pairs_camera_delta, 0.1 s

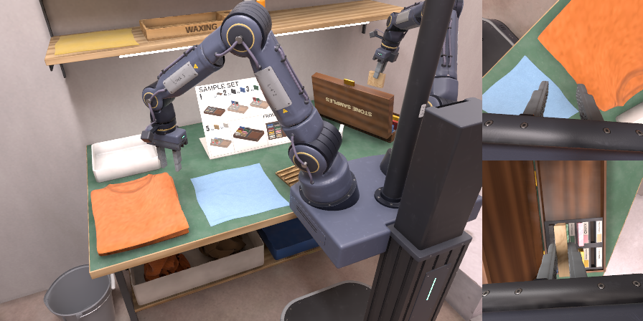R 584 -368 1517, -10 74 66, 74 -39 54, 14. L -209 13 1058, 3 84 55, -91 -20 36, 40. Base. Camera 1614, -4 -84 -55

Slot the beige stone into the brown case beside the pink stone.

R: position x=+33 y=+19 z=+38 rotation rx=+0.4 ry=+0.4 rz=+0.2 grip=-14 | L: position x=+0 y=+0 z=+0 | base forward=+0 left=+0 turn_left=+0.0
